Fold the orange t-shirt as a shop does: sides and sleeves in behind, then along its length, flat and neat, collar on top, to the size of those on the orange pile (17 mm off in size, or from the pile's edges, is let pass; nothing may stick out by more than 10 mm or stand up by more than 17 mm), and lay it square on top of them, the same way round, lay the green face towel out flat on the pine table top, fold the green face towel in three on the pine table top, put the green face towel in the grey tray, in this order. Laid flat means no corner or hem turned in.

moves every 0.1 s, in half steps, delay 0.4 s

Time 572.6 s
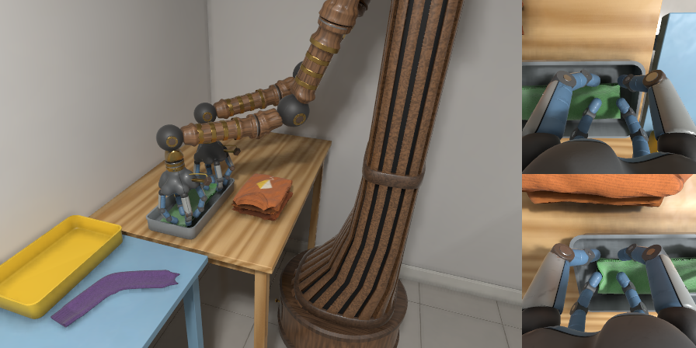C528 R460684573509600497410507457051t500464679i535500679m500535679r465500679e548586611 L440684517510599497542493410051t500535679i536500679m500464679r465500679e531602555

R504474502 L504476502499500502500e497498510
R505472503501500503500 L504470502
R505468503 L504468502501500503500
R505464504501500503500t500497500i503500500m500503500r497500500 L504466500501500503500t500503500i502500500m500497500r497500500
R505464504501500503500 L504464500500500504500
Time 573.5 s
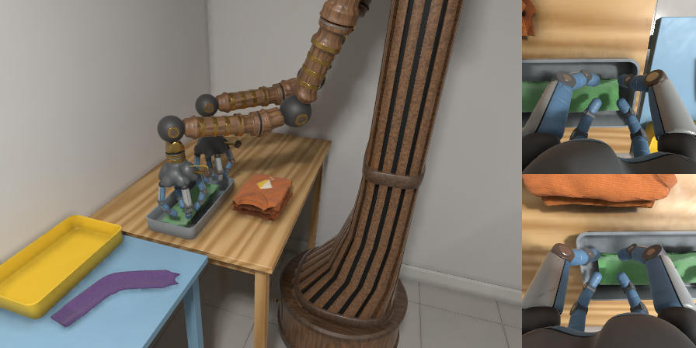C528 R460675574507600497410505457053t500464679i536500679m500536679r464500679e552589612 L440676517507600497542494410053t500536679i536500679m500464679r464500679e533603556

R515468510503500504500t500497500i503500500m500503500r497500500 L514466507502500505500t500502500i503500500m500498500r498500500
R517472510503500504500t500495500i505500500m500505500r495500500 L514470507t500505500i506500500m500494500r494500500
R516474508501500503500t500497500i503500500m500503500r497500500 L514474509501500503500t500502500i503500500m500498500r498500500e508502502
R514478509501500503500t500495500i506500500m500506500r494500500 L513478506501500503500t500506500i506500500m500494500r494500500
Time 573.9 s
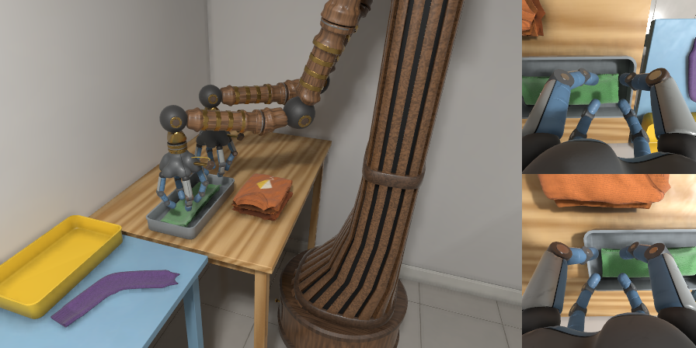C528 R461668575504600498409502458061t500460679i540500679m500540679r460500679e557592614 L441668517504600498542496409061t500540679i540500679m500460679r460500679e536604554

R512482508t500496500 L511482505
R509490504 L507488503502500501500m500496500
hold
hold
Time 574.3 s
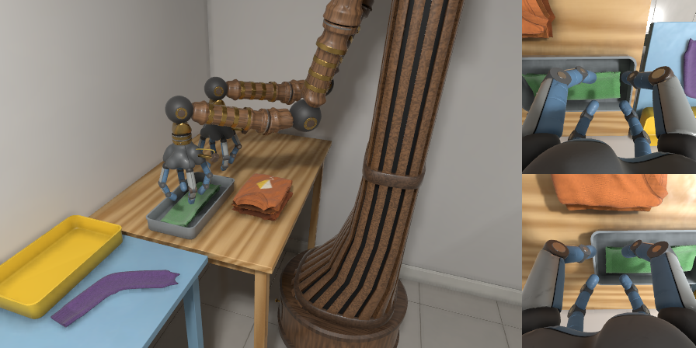C528 R464662577501600499409500458070t500455679i544500679m500544679r456500679e561595616 L443662519501600499542498409069t500544679i544500679m500456679r456500679e541606552

hold
R506492510501500503500t500497500i503500500m500503500r497500500 L505494503t500502500i502500500m500498500r497500500
R509486518t500491500i509500500m500509500r491500500 L508488502501500503500t500508500i508500500m500492500r492500500
R514484522501500503500t500486500i514500500m500514500r486500500 L511486501502500505500t500513500i513500500m500487500r487500500
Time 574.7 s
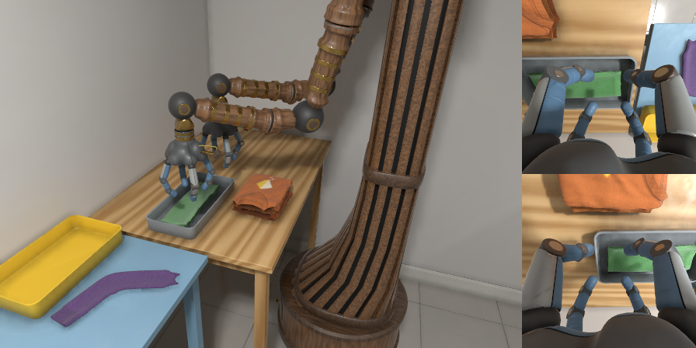C528 R466659578500600499409500458079t500451679i549500679m500549679r451500679e563596617 L444659519500600499542499409079t500549679i549500679m500451679r451500679e542606551

R515480525502500505500t500484500i517500500m500517500r483500500 L512484499t500516500i517500500m500483500r484500500
R516478527502500505500t500483500i518500500m500518500r482500500 L512484499502500505500t500517500i518500500m500482500r482500500
R517478530503500504500t500483500i518500500m500518500r482500500 L513482500t500517500i518500500m500482500r481500500
R519478534503500504500t500483500i518500500m500518500r482500500 L516482499502500505500t500517500i518500500m500482500r481500500
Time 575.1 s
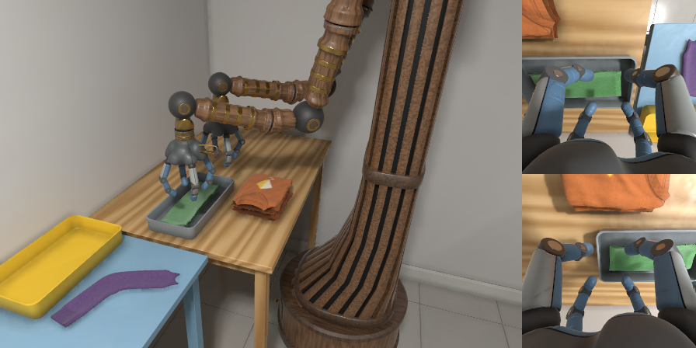C528 R466658580499600500409499458086t500447679i553500679m500553679r448500679e564597618 L445658519499600500542500409084t500552679i552500679m500448679r448500679e543606550

R518476536502500505500t500483500i518500500m500518500r482500500 L516480499504500506500t500517500i518500500m500482500r482500500
R521476539504500506500t500483500i518500500m500518500r482500500 L518480500504500506500t500517500i519500500m500482500r482500500
R523476540504500506500t500488500 L518480500504500506500t500513499i514500499m500486499r487500499
R524478543503500508500r493500499 L519478498503500508500m500492499e535500419
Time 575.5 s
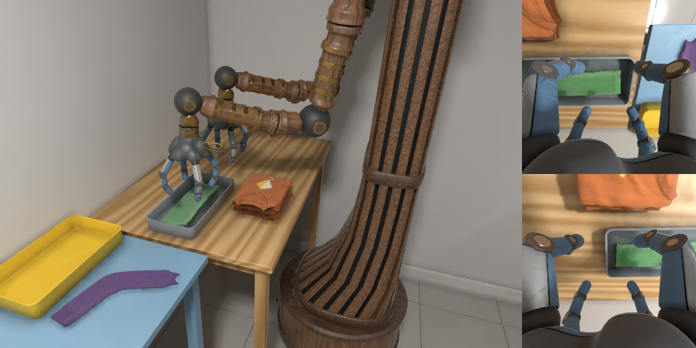C528 R469653586495600501410496458128t500426679i574500679m500574679r427500679e569600622 L447655519496600501542502409126t500573679i572500679m500428679r428500679e548608545

R525480545503500508500 L521478499505502509500e537494405
R527484546504500506500 L521480499505502507500t500501500i501500500r499500500e535492419
R526486548503500504500 L522482500505500507500e531492440
R527486551503502504500 L524484501505500507500
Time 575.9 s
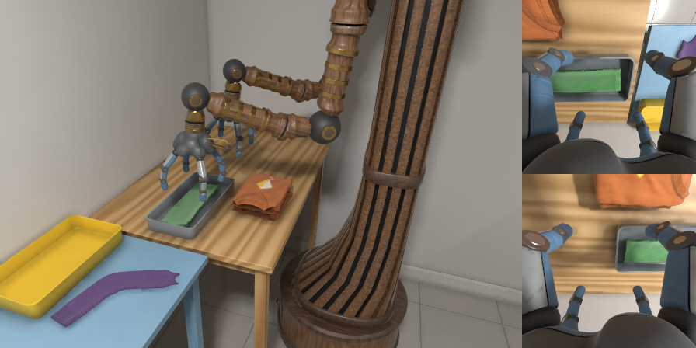C528 R473648594491600503410493457171t500405679i595500679m500595679r405500680e575603627 L449651519491600502542506410169t500595679i595500679m500406680r406500679e555609533

R527486551502502505500 L524486501504500506500
R529486551502500505500 L525484499504500506500
R530488552504500506500 L525484499503500508500
R531488551504500506500 L527486500504500506500
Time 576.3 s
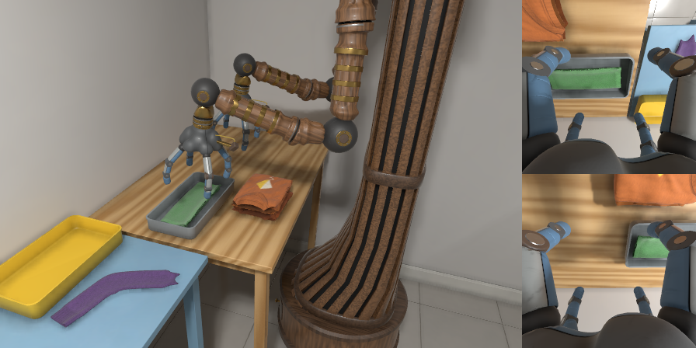C528 R477645603486599505410489457174t500403679i597500679m500597679r403500679e582606634 L453647518486599504541510409175t500597679i597500679m500403679r403500678e563607514

R529488550502500505500 L527486500504500506500
R529488551502500505500 L527486500504502506500
R529490551502500505500 L528488502504502506500
R529492550502500505500 L529490500502500505500
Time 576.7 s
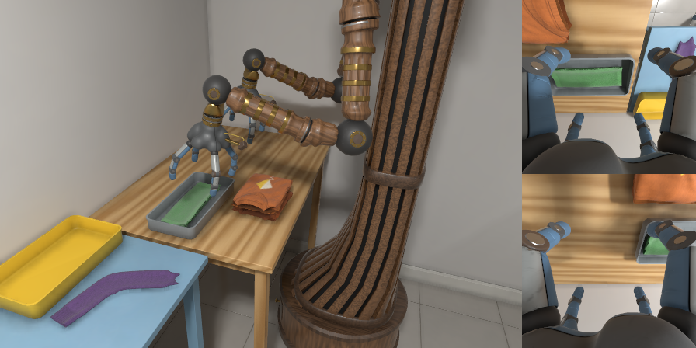C528 R483642614482598506411486457174t500403679i597500679m500597679r403500679e590608642 L457643518481598507541514410175t500598679i597500679m500403679r403500679e572605505

R530492548503500504500 L527488500502500505500
R531492546503500504500 L527488500504500506500
R529494545502500505500e536498535 L527492500504500506500
R527496544502502505500e535496537 L527492500502500505500
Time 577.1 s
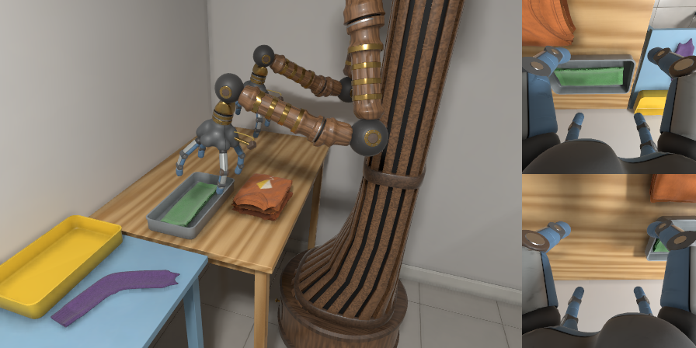C528 R490639627476597508412482457174t500403679i597500679m500597679r403500679e599609649 L463641518475596509539519410175t500598679i597500679m500403679r403500679e580602498

R527496542502500505500 L526492501502500505500
R523496540503500504500 L523494502
R522498537503500504500 L521496501503500504500
R522498533 L520496501503500504500
